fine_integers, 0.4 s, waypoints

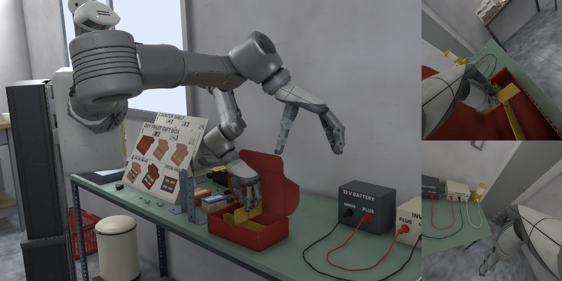R 495 -473 380, 0 0 -100, 94 -34 0, 104, tips 9 -10 133, 25 112 135, 7 113 135, -11 113 131. L 494 -68 102, 11 0 -99, -47 88 -5, 0, tips 17 -43 134, 26 -57 136, 6 -58 135, -11 -47 60. Base. Camera 61 -1326 613, 24 95 -22, 96 -26 -5
49475,-47259,38047,-25751,-17977,12,10370,875,-1001,13306,2489,11229,13490,651,11272,13533,-1137,11313,13133,49382,-6811,10195,-7460,29393,-406,0,1730,-4309,13425,2602,-5673,13593,618,-5755,13494,-1105,-4679,6020,0,0,0

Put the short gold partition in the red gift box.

49481,-47256,38045,-25751,-17978,12,10370,877,-993,13308,2491,11221,13493,655,11266,13535,-1140,11305,13136,49212,-6746,9403,-7459,29393,-411,0,1130,-6110,12725,2283,-4579,13131,587,-5046,13108,-1103,-4615,6030,-2,4,0
